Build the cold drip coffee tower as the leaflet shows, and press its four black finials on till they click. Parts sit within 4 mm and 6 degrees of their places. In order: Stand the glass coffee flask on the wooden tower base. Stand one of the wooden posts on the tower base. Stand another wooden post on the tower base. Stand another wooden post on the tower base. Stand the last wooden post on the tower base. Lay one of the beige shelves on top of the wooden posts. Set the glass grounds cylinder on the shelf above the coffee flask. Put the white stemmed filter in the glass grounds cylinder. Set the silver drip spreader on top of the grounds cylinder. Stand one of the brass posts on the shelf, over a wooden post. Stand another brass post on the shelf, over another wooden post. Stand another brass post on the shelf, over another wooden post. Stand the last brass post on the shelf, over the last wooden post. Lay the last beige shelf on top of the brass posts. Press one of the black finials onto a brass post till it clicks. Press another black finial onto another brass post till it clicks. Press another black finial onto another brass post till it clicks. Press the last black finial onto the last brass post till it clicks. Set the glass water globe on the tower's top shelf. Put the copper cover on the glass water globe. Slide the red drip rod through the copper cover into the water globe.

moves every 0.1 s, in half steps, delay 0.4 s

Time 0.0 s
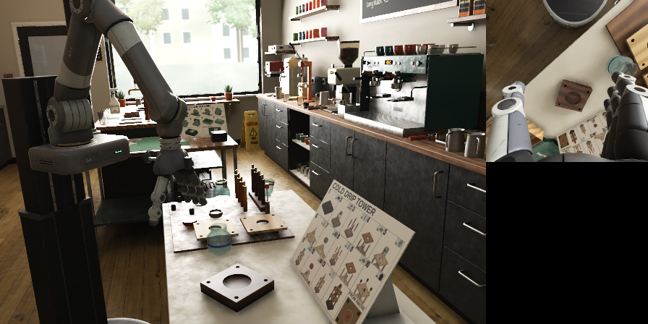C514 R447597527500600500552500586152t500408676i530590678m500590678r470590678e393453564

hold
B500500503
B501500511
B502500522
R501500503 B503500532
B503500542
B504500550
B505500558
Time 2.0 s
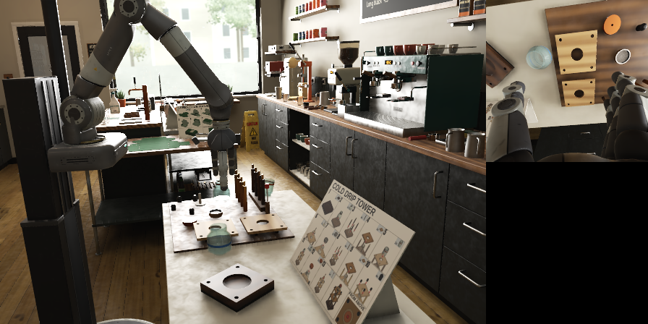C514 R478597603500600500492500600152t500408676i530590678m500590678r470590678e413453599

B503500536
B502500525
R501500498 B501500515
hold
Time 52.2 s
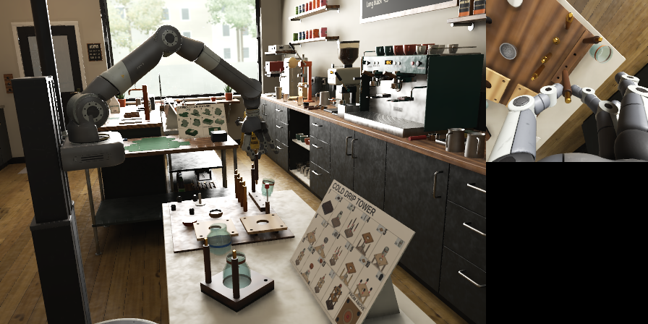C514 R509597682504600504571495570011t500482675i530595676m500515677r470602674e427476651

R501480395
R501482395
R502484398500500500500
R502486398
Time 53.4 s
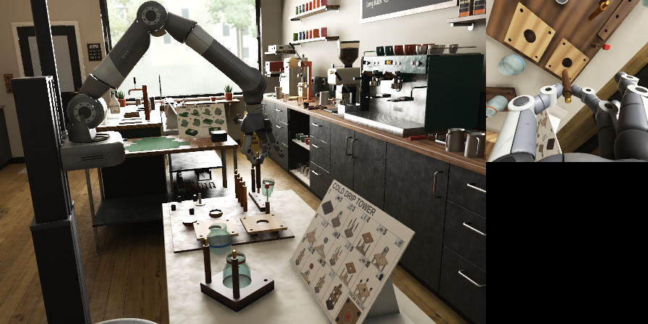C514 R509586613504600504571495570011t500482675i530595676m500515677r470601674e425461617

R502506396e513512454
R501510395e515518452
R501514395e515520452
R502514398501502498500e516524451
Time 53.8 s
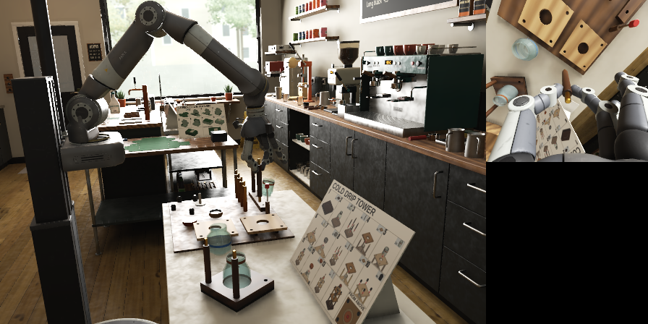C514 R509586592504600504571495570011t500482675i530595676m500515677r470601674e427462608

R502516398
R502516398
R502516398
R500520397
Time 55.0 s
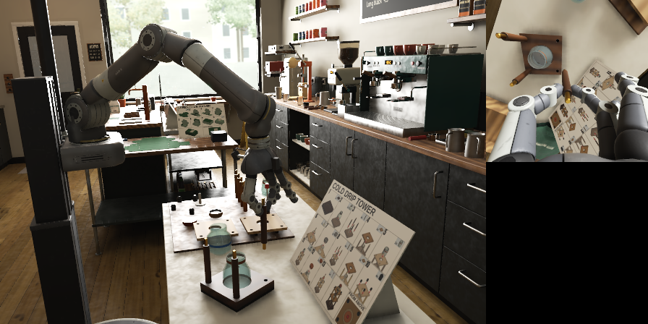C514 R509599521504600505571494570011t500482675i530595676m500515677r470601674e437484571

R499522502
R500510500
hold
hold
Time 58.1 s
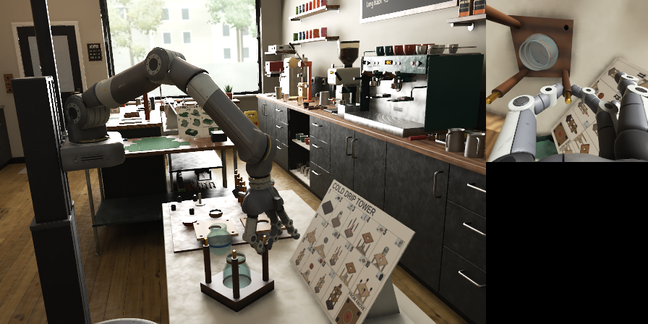C514 R509622514504600504572494570011t500482675i530595676m500516677r470601674e442500564

Rt500490500i500517491m500510500r500513491
Rt500493500i500521487r500511492
Ri500518487m500504500r500510492
R500492500r500512491
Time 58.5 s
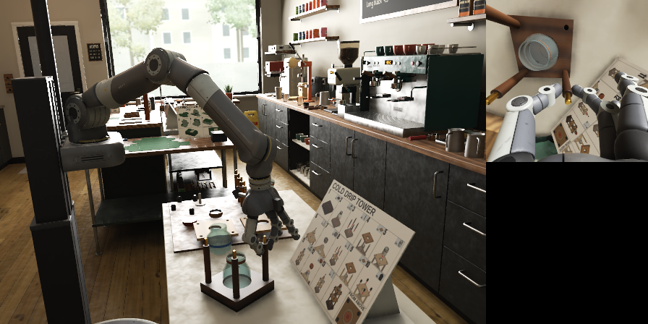C514 R509623514504600504572494570017t500479675i530595676m500519678r470602674e442500564

R500470500i500508493r500510492
R499448504e495468515
R499434516i500503497r500503497
R498434537t500498500m500501500
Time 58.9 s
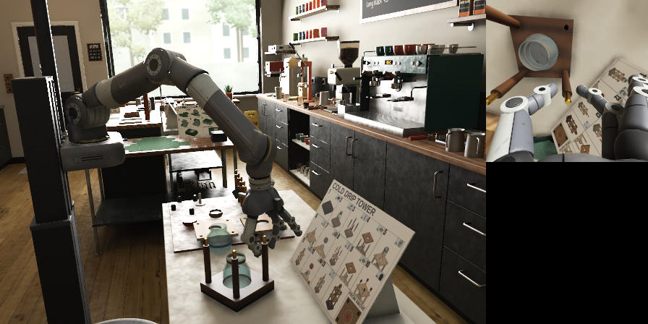C514 R509623514504600504571494570035t500470675i530616664m500528678r470614666e442500564

R497444566i500501499
R496458589
R498474602
R497484606
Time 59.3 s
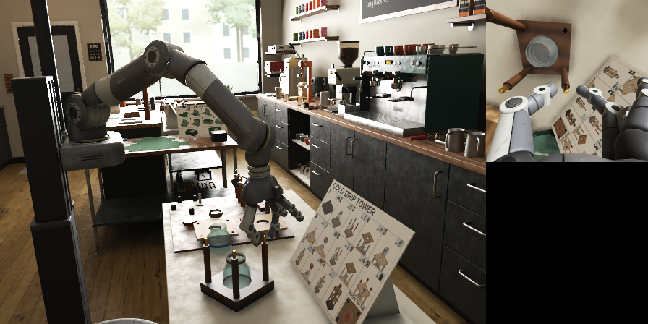C514 R509613515505600504571494570035t500470675i530623658m500528678r470624658e440493567

R497490606
R497492606
R497494606
R497494606e493478561
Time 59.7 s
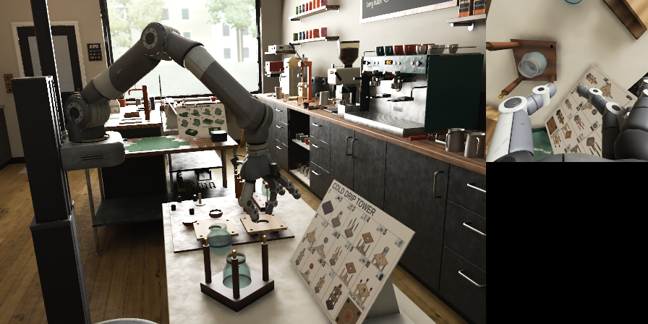C514 R508603533505600504571494570038t500468675i530624657m500529678r470624657e437480578

R496494608
R496494608499498502500
R496492608
R497494606
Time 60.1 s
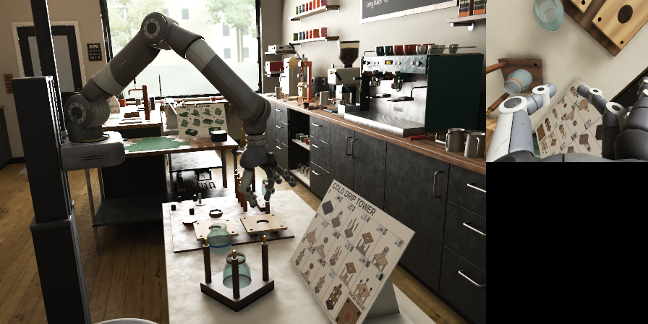C514 R508601557505600504572494570038t500468675i530624657m500529678r470624657e435472591

R499492607
R497494606
R497494606
R497494606
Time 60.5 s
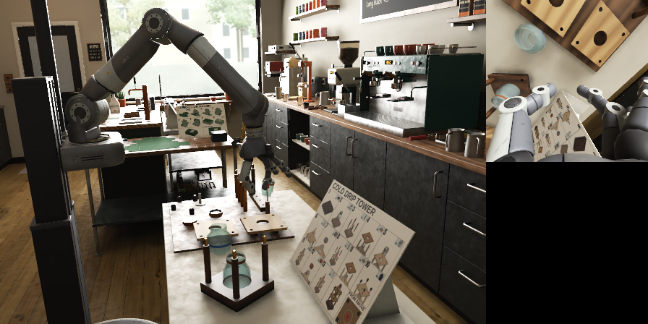C514 R508600581504600503571495570038t500468675i530624657m500529678r470625657e433468604

R497492606
R497494606
R497494606e490504556
R497494606
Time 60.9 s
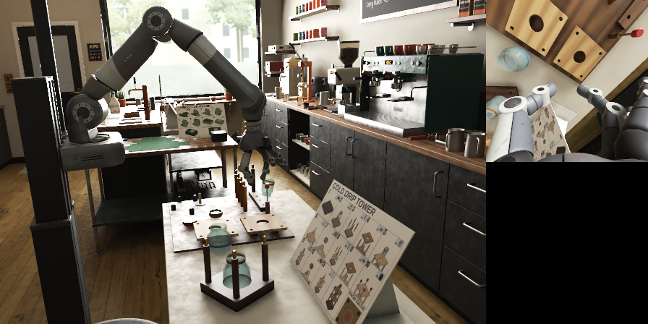C514 R507599605504600503571495570038t500468675i530624657m500529678r470625657e430466615

R496494608
R497492606
R497492606
R497494606499500502500
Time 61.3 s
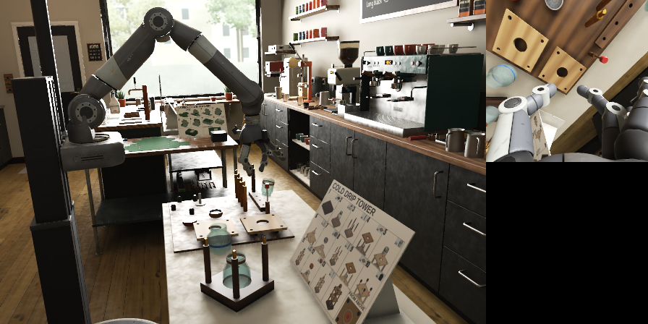C514 R507597628504600503571495570038t500468675i530624657m500529678r470625657e428465627

R497496606
R497494606
R495492606
R497492606
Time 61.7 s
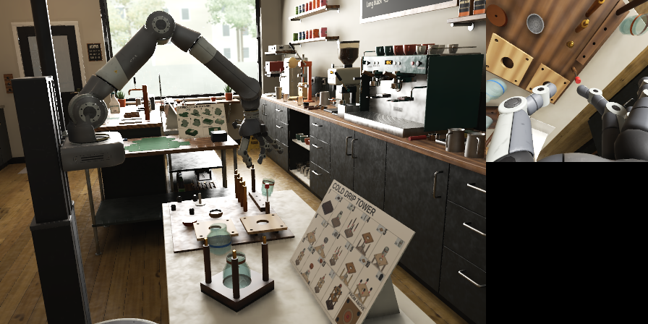C514 R507596649504600503571495570038t500468675i530624657m500529678r470625657e426467638

R497496606
R497500606
R497506606
R497516600e500550551
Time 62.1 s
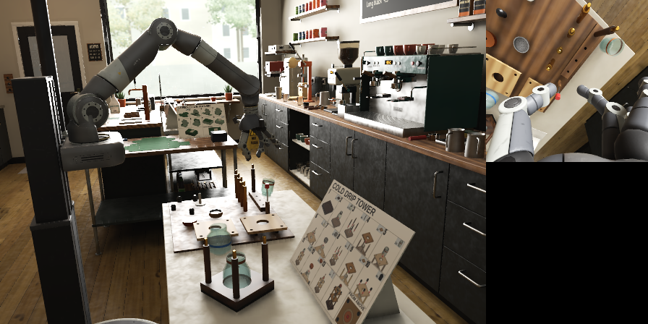C514 R506594676503600503571496570038t500468675i530624657m500529678r470625657e425472648

R499534582
R498546558
R499548529
R501544509
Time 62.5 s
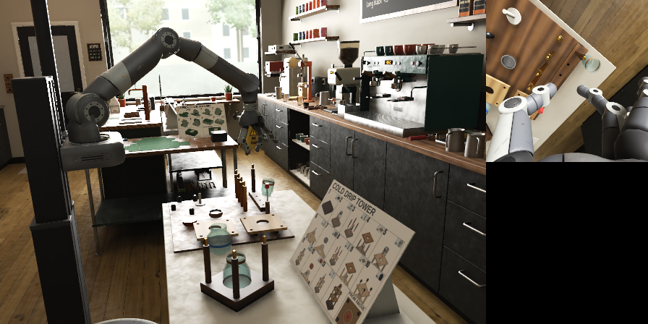C514 R506594697503600503571496570038t500468675i530624657m500529678r470625657e425481659

R502532501
R501522498
hold
hold
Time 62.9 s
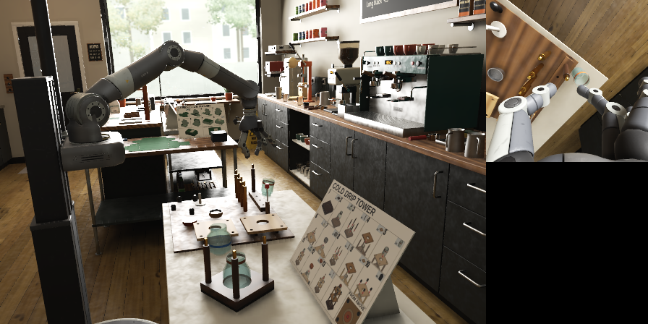C514 R506603714502600502571497570038t500468675i530624657m500529678r470625657e427492667

hold
hold
hold
R500524500
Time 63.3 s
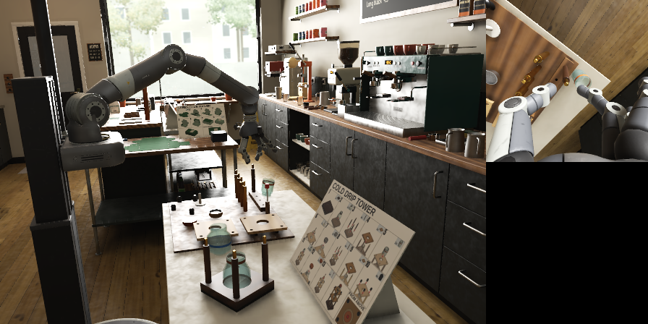C514 R506608714503600503571496570038t500468675i530624657m500529678r470625657e428494667

R500548500
R500556500
R501546503t500503500m500496500
R500534500t500504500m500495500
R501524498
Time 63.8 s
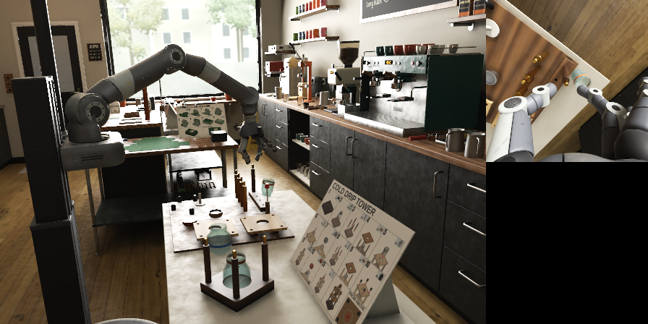C514 R506610714503600503571496570038t500468675i530624657m500529678r470625657e428495667

Rt500504500m500495500
R500502500t500504500m500495500
Rm500495500
Rt500504501m500495500
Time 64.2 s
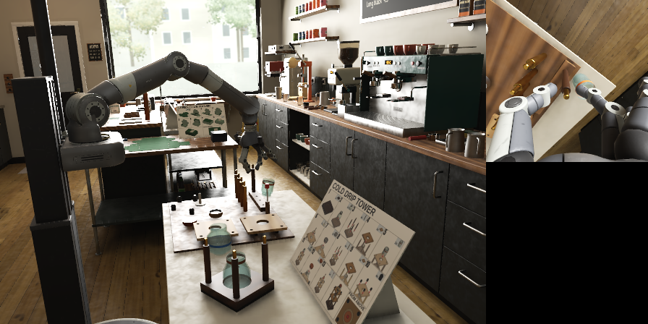C514 R506620714503600503571496570033t500470675i530624657m500526678r470625657e431501669

Rm500495500
Rt500504500m500495500
Rt500505500m500495500
Rt500505500m500495500
